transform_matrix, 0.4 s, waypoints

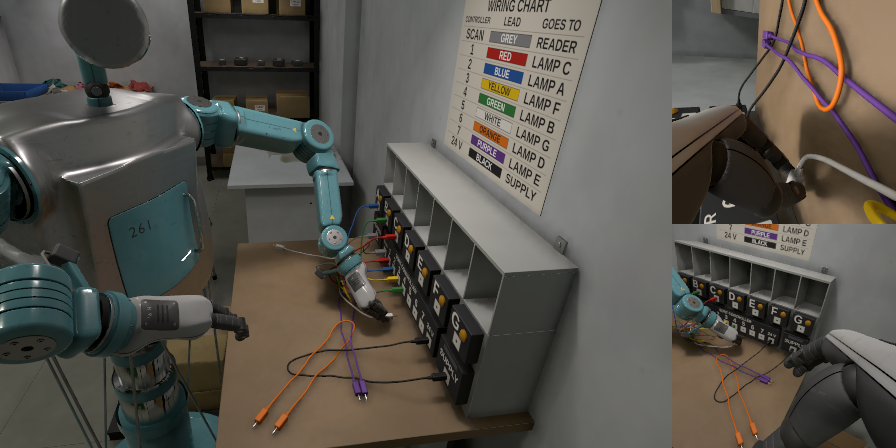R 362 -199 295, -24 46 -85, 82 57 8, 96, tips 15 -12 123, 21 106 124, 4 106 125. L 525 271 26, 58 32 -74, -49 87 -1, 1, tips 15 -35 124, 16 -58 125, 7 -45 63. Base. Camera 683 -537 692, -30 84 -46, 93 36 3
right matrix: -0.523 0.818 -0.242 0.362 0.678 0.570 0.464 -0.199 0.517 0.079 -0.852 0.295; gripper: 0.096; thumb: 0.015 -0.012 0.123; index: 0.021 0.106 0.124; middle: 0.004 0.106 0.125
left matrix: -0.646 -0.492 0.583 0.525 -0.369 0.871 0.325 0.271 -0.668 -0.005 -0.745 0.026; gripper: 0.001; thumb: 0.015 -0.035 0.124; index: 0.016 -0.058 0.125; middle: 0.007 -0.045 0.063
base: 0.000 0.000 0.000

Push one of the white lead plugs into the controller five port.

right matrix: -0.523 0.818 -0.241 0.362 0.678 0.570 0.464 -0.199 0.517 0.079 -0.852 0.295
left matrix: -0.652 -0.491 0.578 0.532 -0.368 0.871 0.325 0.290 -0.663 0.000 -0.749 0.061; gripper: 0.000; thumb: 0.017 -0.045 0.121; index: 0.017 -0.047 0.122
